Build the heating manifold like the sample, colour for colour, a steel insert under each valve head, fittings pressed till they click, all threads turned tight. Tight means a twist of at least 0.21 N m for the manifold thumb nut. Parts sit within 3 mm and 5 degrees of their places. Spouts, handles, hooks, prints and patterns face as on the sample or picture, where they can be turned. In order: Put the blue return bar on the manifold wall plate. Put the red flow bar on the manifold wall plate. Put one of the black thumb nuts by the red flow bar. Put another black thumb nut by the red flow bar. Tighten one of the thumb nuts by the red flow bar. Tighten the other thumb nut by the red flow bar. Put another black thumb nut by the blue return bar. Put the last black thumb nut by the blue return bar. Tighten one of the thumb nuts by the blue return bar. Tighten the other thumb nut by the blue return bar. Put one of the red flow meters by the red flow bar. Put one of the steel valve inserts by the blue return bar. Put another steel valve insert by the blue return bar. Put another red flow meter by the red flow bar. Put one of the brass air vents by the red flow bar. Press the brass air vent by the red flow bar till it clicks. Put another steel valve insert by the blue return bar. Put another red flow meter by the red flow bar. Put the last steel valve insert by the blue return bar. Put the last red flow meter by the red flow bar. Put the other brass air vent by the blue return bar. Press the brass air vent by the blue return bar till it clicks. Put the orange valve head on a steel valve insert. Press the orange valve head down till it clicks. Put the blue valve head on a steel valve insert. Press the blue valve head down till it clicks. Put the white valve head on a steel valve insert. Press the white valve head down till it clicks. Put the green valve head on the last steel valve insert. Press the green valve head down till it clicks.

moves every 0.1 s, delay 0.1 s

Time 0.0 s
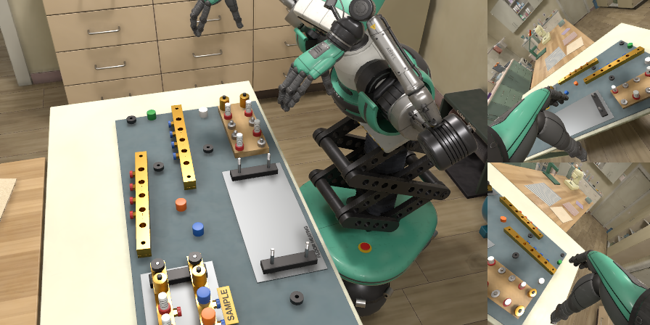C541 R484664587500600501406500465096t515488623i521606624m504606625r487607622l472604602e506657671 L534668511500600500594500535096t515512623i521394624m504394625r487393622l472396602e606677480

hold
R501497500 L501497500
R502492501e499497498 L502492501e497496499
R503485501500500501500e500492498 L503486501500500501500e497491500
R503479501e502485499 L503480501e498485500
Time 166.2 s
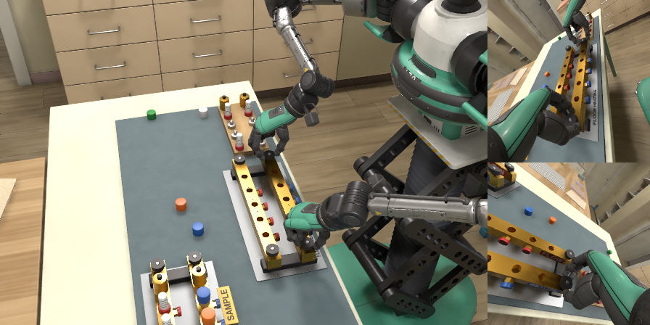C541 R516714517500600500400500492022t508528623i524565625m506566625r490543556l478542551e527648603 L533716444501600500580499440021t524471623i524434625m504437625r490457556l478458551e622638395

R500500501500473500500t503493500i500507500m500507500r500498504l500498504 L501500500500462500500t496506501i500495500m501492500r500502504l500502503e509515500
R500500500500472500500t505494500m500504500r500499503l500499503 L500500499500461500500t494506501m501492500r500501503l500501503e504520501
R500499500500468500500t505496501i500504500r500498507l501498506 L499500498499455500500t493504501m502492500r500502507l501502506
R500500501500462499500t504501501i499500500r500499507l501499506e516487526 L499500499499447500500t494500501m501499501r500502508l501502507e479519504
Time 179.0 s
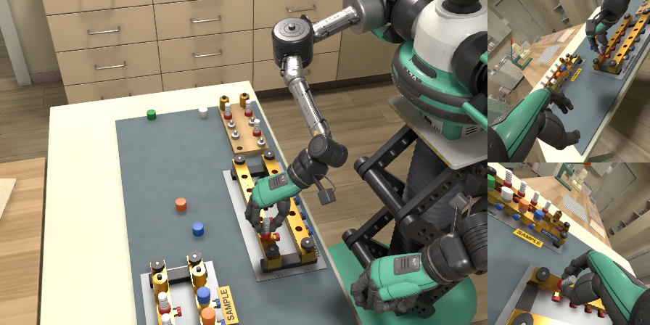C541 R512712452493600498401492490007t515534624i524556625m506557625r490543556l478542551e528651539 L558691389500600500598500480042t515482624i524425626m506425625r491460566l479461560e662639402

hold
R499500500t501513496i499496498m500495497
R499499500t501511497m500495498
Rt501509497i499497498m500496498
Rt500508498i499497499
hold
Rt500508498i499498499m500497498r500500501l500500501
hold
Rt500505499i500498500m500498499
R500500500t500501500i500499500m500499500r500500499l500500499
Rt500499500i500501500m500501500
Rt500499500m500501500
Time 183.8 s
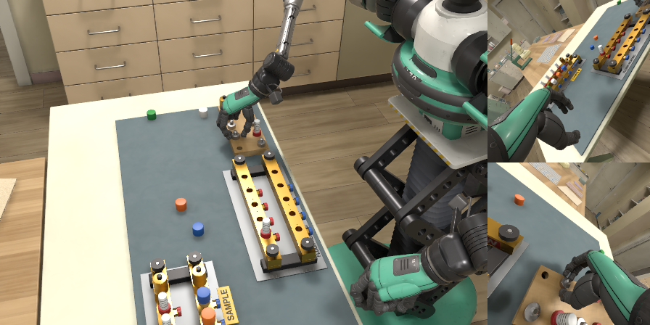C541 R494722547496600499401496490021t515527624i524564625m506562625r490540566l479539560e545645627 L558691389500600500598500480042t515482624i524425626m506425625r491460566l479461560e662639402

Rt500505500i500496500m501500500
Rt500505500i500496500m500501500
Rt500501499i500496500
R500497500t500505499i500499500m500497499
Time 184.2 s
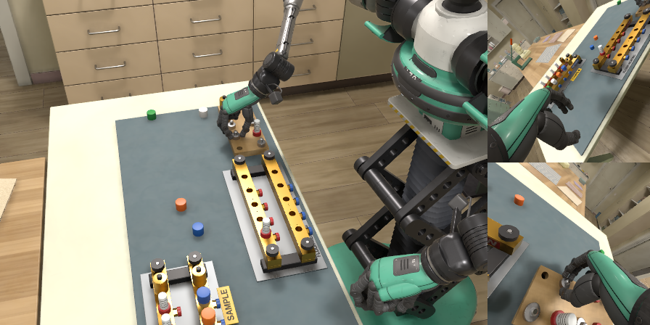C541 R494722547496600499401496490018t515528625i524561626m506562626r490540566l479539560e545645627 L558691389500600500598500480042t515482624i524425626m506425625r491460566l479461560e662639402

R500491500t501510497i499497498m500494498r500500498l500500498
R500483499t501513497i499496498m500493498r500500497l501500497
R502477496i499495498
R505476486r500500497l501501497
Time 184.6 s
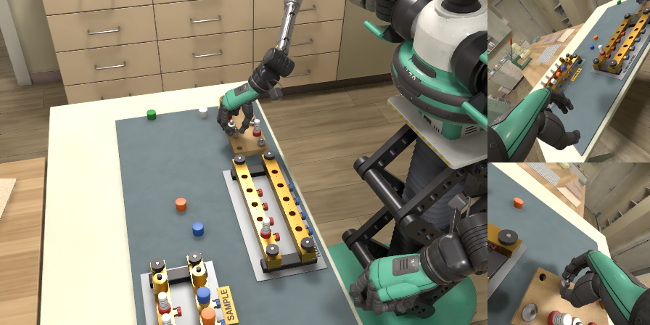C541 R494716547496600499401496490015t515530624i524561625m507561626r490540564l479539557e546644628 L558691389500600500598500480042t515482624i524425626m506425625r491460566l479461560e662639402

R511479472t501513496i499494498m499493497r500500497
R515483459t501514496i499493498m499492497l500500498e472499472
R519487451t501516495m499492496r500500497l500500498e466500463
R520490447l500500498e464501454
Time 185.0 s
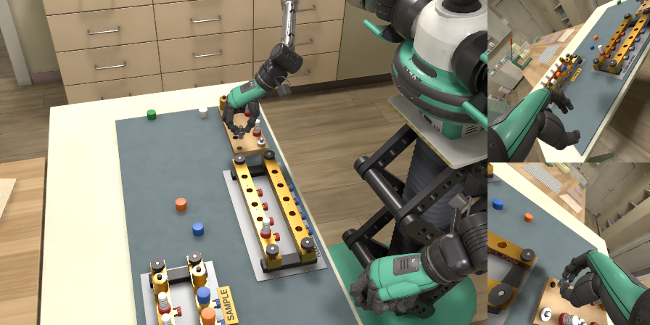C541 R499709533496600500401496490015t515531624i524560625m506560626r490540561l479540555e536643619 L558691389500600500598500480042t515482624i524425626m506425625r491460566l479461560e662639402

R521493446i498492497m500492496r500500497l500501498
R521493447r500501497l500501498
R522494447
R521494447e480504443
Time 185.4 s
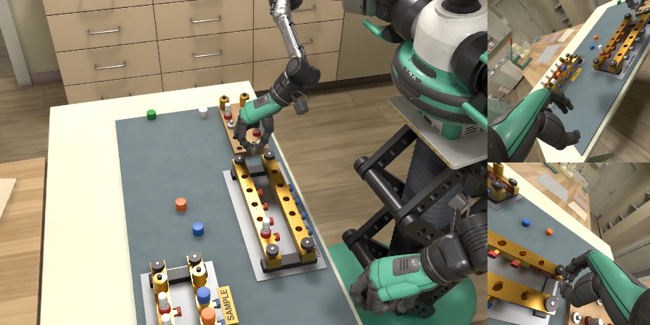C541 R508707511496600500401496490015t515531624i523560625m506560625r491541557l479541552e524646598 L558691389500600500598500480042t515482624i524425626m506425625r491460566l479461560e662639402

R521494447i499493498r499501499l500501499e485502441
R521494447e490503441
R522494447e495505441
R521495447499500500500r500502499e500504442
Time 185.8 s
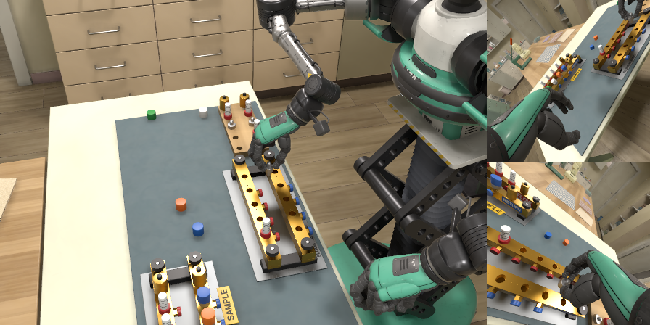C541 R515705492496600500401496490015t515531624i524560625m506560625r490542556l478542551e520646580 L558691389500600500598500480042t515482624i524425626m506425625r491460566l479461560e662639402

R521496447e505504443
R521497447e509504444
R521499449e513504446
R519503454e515504453
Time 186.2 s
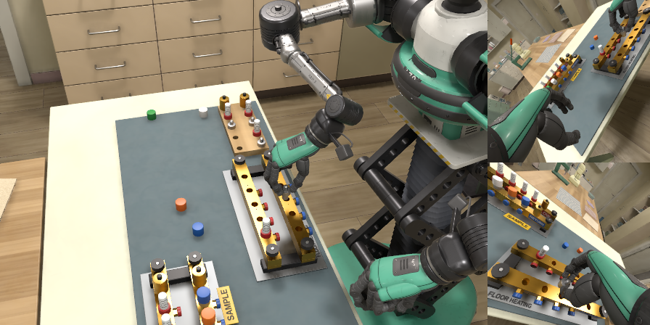C541 R525704468496600500401496490015t515531624i524560625m506560625r490543556l478542551e523649551 L558692389501600500598500480042t515482624i524425626m506425625r491460566l479461560e662639402

R515506463
R510511476
R505513488
R501511497
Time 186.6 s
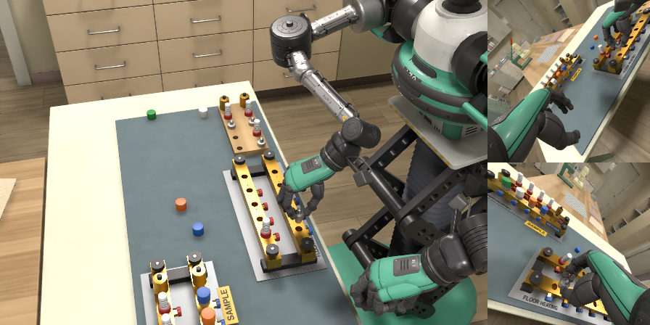C541 R530707457496600500401496490015t515531624i524560625m506560625r490543556l478542551e527651540 L558691389500600500598500480042t515482624i524425626m506425625r491460566l479461560e662639402

R500505500
hold
hold
R500500500
R500501500500500499500
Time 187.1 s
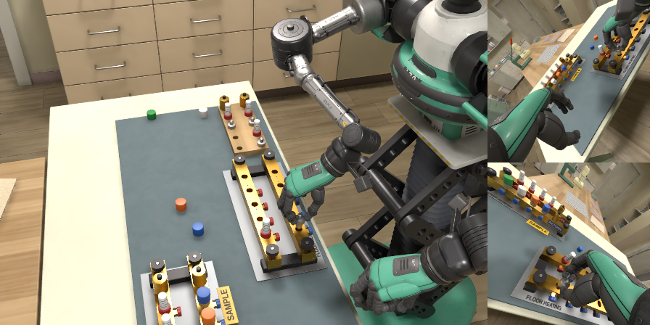C541 R530709457496600499401496490015t515531624i524560625m506560625r490543556l478542551e528652540 L558691389500600500598500480042t515482624i524425626m506425625r491460566l479461560e662639402

R500502500
R500503501
R500504501
R501505500
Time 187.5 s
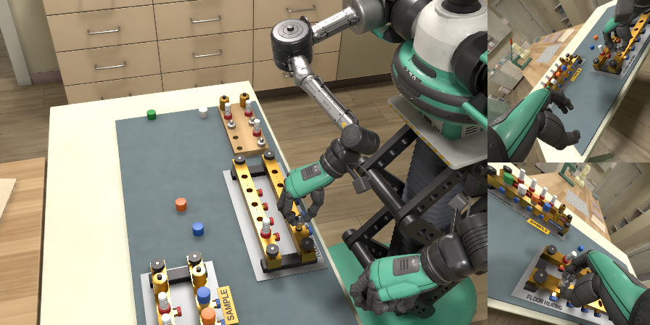C541 R530710457497600500401497490015t515531624i524560625m506560625r490543556l478542551e528653540 L558691389500600500598500480042t515482624i524425626m506425625r491460566l479461560e662639402

R501505500
R501505500
R500504501
hold
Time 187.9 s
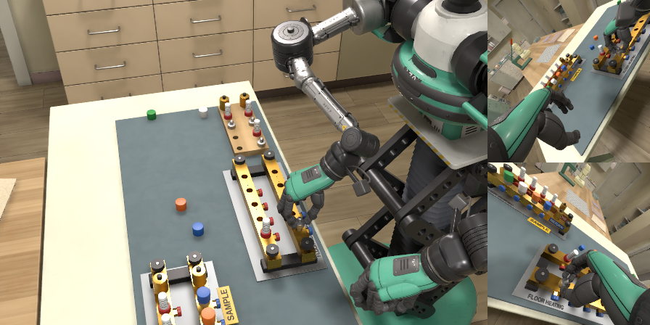C541 R530712457497600499401497490014t515531624i524560625m506560625r490543556l478542551e528653540 L558691389500600500598500480042t515482624i524425626m506425625r491460566l479461560e662639402

hold
hold
R500505500t502522492i498488495m500489495
R500509500t502526490i498486495m499487494
R500511500t502527490
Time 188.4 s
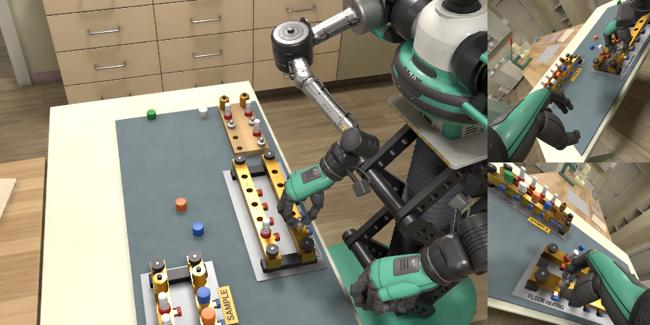C541 R530712457497600499401497490014t515531624i524560625m506560625r490543556l478542551e528654540 L558691389500600500598500480042t515482624i524425626m506425625r491460566l479461560e662639402

R500512501
R500511501i497487495m500487494
R500510501
R500509501
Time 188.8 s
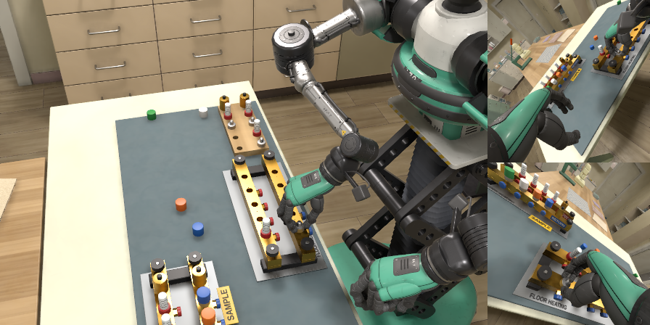C541 R530715457497600499401496490013t514532624i524559625m505560625r490543556l478542551e529655540 L558691389500600500598500480042t515482624i524425626m506425625r491460566l479461560e662639402

hold
R500506501t504527489i497488495
R500503501t503521493i498491497m500490496
R500501501t501507498i499497499m500496499
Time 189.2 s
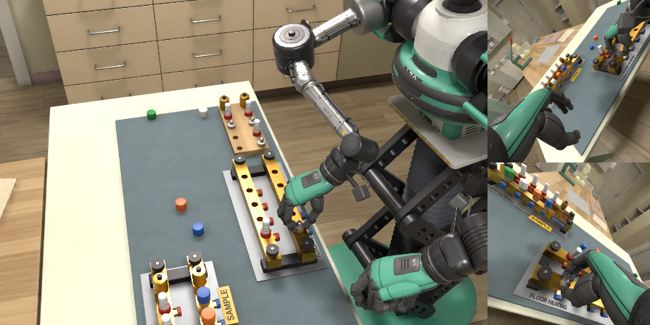C541 R530715457497600499401497490013t514532624i524560625m506560625r490543556l478542551e528655540 L558691389500600500598500480042t515482624i524425626m506425625r491460566l479461560e662639402

R499500501t500499500i501500500m500500499
Rt500498500i500501500m500501500
Rt500498500i500501500m500502500
Rt500498500i500502500m500502500
Rt500495500i500506500m500507500r500499501l500499501
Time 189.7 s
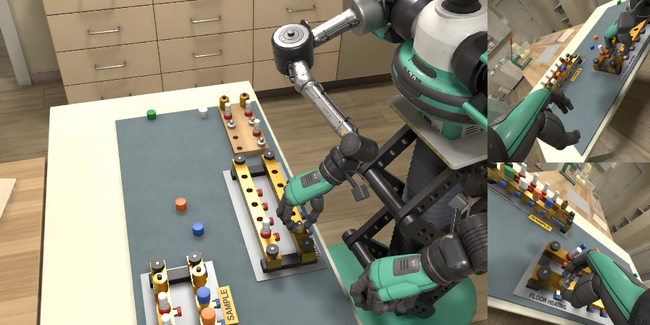C541 R530715457497600499401497490018t514529624i524562625m506562625r490543556l478542551e528655540 L558691389500600500598500480042t515482624i524425626m506425625r491460566l479461560e662639402

Rt501494500i500508500m500507500r500499502l500500503
Rt501497500i499506500r500498506l500499504
R500497500m501502500r500499504l501498506e499495499
R500491500r500497504
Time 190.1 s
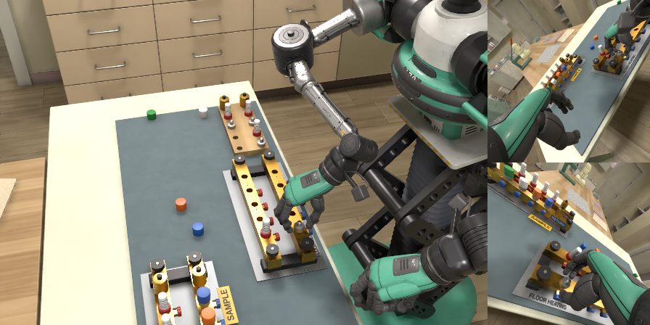C541 R530715457497600500401497490030t515524624i524569625m506569625r490541560l478541554e528655540 L558691389500600500598500480042t515482624i524425626m506425625r491460566l479461560e662639402

R499484503t500497500i500503500m501504500r500499505l500499502
R495481515500498500500t500496500i500504500l500500502
R490483528500497500500m500504500
R484489543500496500500e482490545
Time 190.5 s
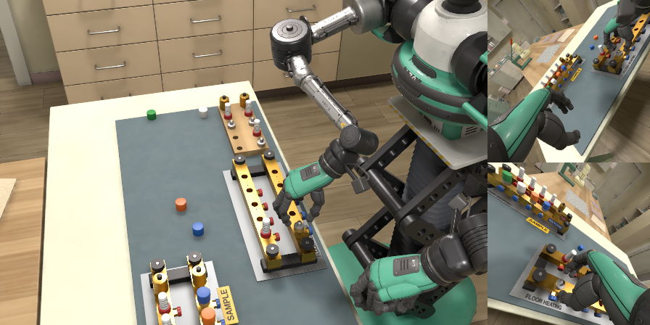C541 R528709461497600499401497488036t515521624i524572625m507572625r490540565l478540558e525651546 L558691389500600501598500480042t515482624i524425626m506425625r491460566l479461560e662639402

R480494551500495500500r500500501l501499501e483490556
R478499556500494500500e487491563
R478501556500494500500e493493565
R479502556501494499500e499493566
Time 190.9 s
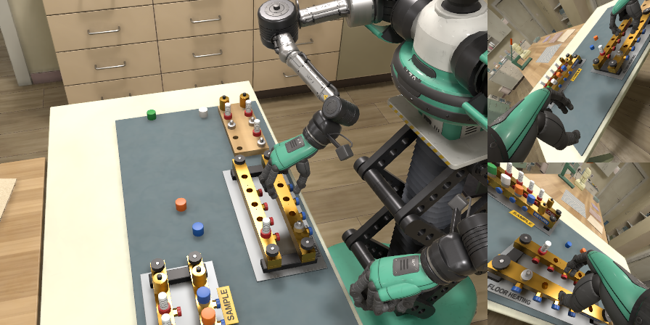C541 R522707478496600499402496482038t515520624i523573625m507574625r490540566l479539560e520648564 L558691389500600500598500480042t515482624i524425626m506425625r491460566l479461560e662639402

R479502556501494500500e505492566
R479502556501494500500e512492567
R479502556500494500500e519492567
R479502556500494500500e526492567
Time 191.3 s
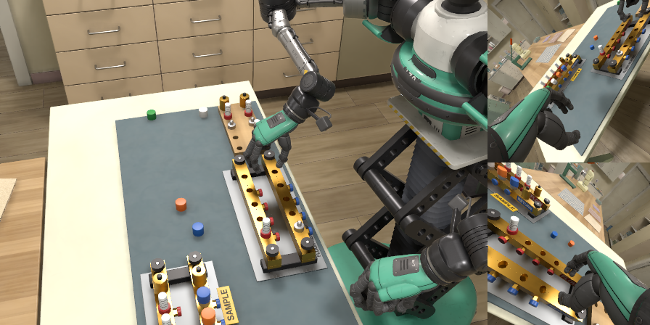C541 R512708503496600499404496473038t515520624i523573625m507574625r490540566l479539560e524645598 L558691389500600501598500480042t515482624i524425626m506425625r491460566l479461560e662639402

R479503556500494500500e532492563
R479503556501494500500
R479502556501494500500
R479503557500494500500
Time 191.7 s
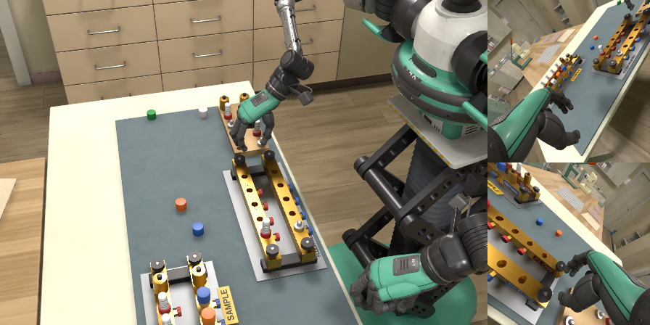C541 R504709526496600499407496464038t515520624i523573625m507574625r490540566l479539560e539642622 L558691389500600500598500480042t515482624i524425626m506425625r491460566l479461560e662639402

R479503557500494500500
R479505556500494500500
R481507553500495500500
R484512544500496500500
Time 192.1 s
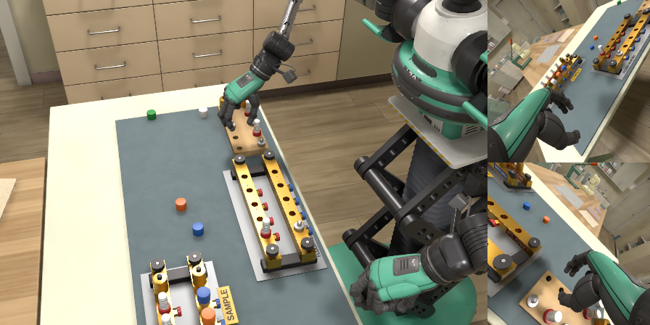C541 R495710548496600498410496457038t515520624i523573625m507574625r490540566l479539560e556640636 L558691389500600500598500480042t515482624i524425626m506425625r491460566l479461560e662639402

R488516532501497500500
R493518517501498500500
R498516507500499500500
R500510501500499500500
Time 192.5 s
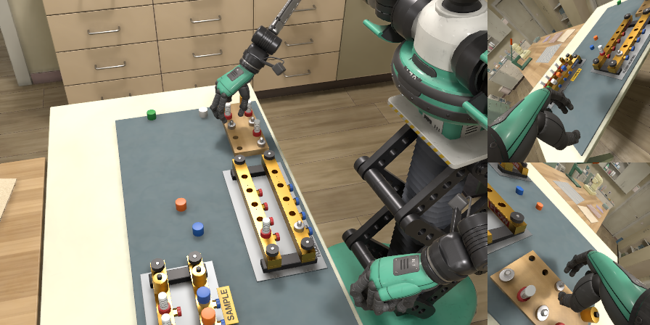C541 R491717559496600498412496453038t515520624i523573625m507574625r490540566l479539560e560641638 L558691389500600500598500480042t515482624i524425626m506425625r491460566l479461560e662639402

hold
hold
R500501500
R500506499
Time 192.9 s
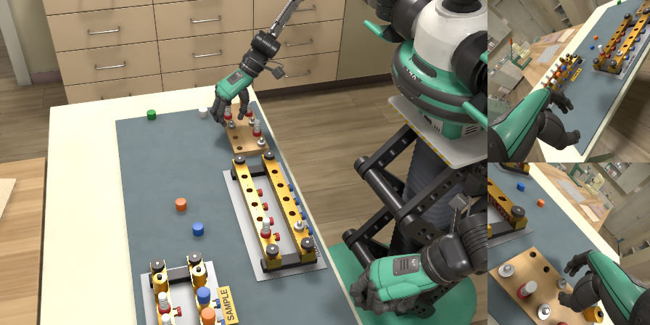C541 R491718560496600498412496453038t515520624i523573625m507574625r490540566l479539560e560641638 L558691389500600500598500480042t515482624i524425626m506425625r491460566l479461560e662639402

R500511498t501505500i500498500m500498500r500500499l500500499
R500510498t500502500r500501500l500501500
R500505499t500504500i500496500m500495500
Rt500503500i500496500m500495500
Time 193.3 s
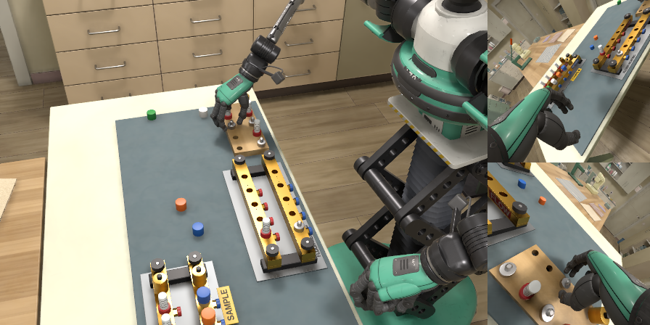C541 R491722559496600498412496453033t515523624i523571625m507571625r490541566l479539560e558641637 L558691389500600500598500480042t515482624i524425626m506425625r491460566l479461560e662639402

Ri500496500m500495500
Rt500503500i500496500m500495500r500499500l500499500
Rt500503500i500496500m500495500
Rt500504500i500496500m500495500
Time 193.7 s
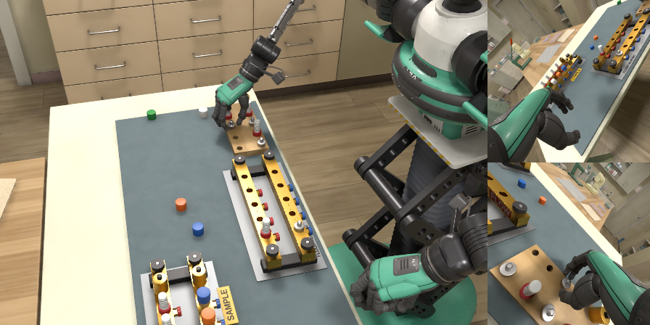C541 R491722559496600498412496453026t515525624i523567625m507566625r490540566l479539560e558641637 L558691389500600500598500480042t515482624i524425626m506425625r491460566l479461560e662639402

Rt500504500i500496500m500495500
Rt500504500i500496500m500495500
Rt500504500i500496500m500499500
Rt500499500i500495500
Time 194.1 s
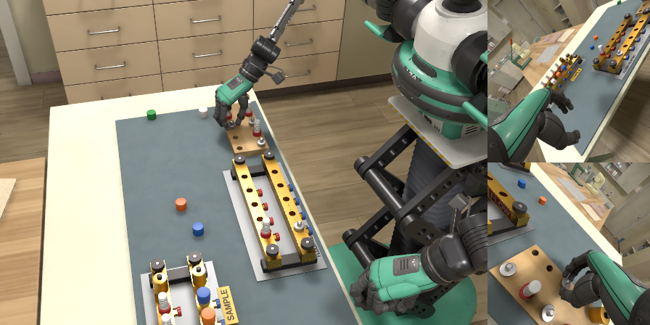C541 R491722559496600498412496453018t515528624i523562625m507561626r490540566l479539560e558641637 L558691389500600500598500480042t515482624i524425626m506425625r491460566l479461560e662639402

R500497500t500499500i500495500m500501499
R500491500t500504499i500499500m500497499
R501483499t501511497i499497498m499494498r500501498l500501498
R502477496r500500497l501500497
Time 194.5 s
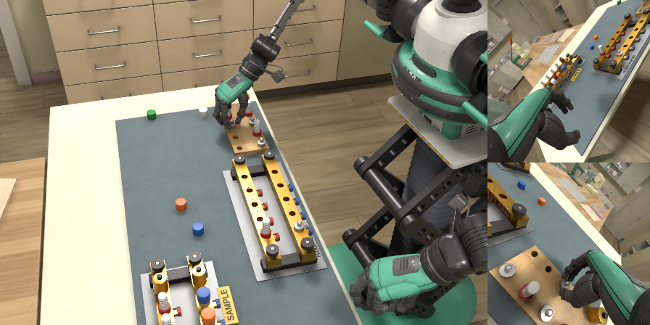C541 R491719559496600498412496453012t515532624i523558625m506559625r490540566l479539559e559641637 L558691389500600500598500480042t515482624i524425626m506425625r491460566l479461560e662639402

R505476486t501509498i499497499m500496499r500500497l501501497
R510480473t499496502i501501501m500501501r500500502l500500502
R515484459t499497502i501499501m501498501
R519488451t499498502i501498501m500498501e469500482
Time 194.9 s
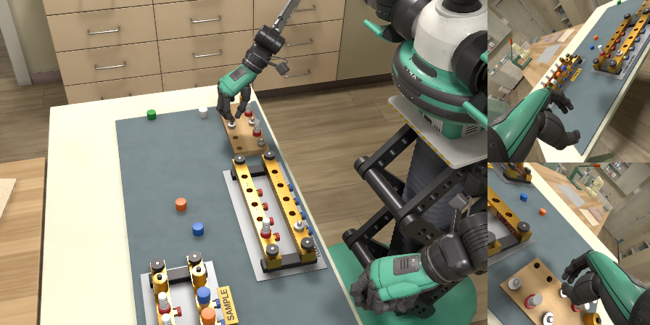C541 R495710549496600498412496453007t515535624i524557625m506557625r490540566l479539559e556641635 L558691389500600500598500480042t515482624i524425626m506425625r491460566l479461560e662639402

R520490448t500503501i500496501m500496501e463499475
R520491447t500504500i500496500m500496500
R521494447t500505500i500495500m500496500
R521494447t500505500
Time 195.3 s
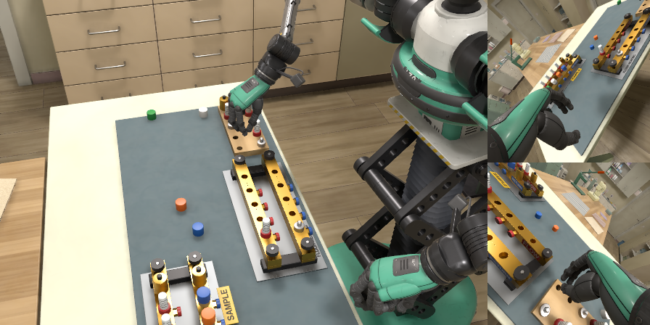C541 R503707528496600499412496453000t515538624i524552626m506552625r490540566l478539560e540641624 L558691389500600500598500480042t515482624i524425626m506425625r491460566l479461560e662639402

R521495447499500500500t500504500
R521494447t500504499i499497499m500498499r500500499l501500499e466500449
R521494447t501508497i499496498m500496498r500500498l501500498
R521494447r500500497l501500497
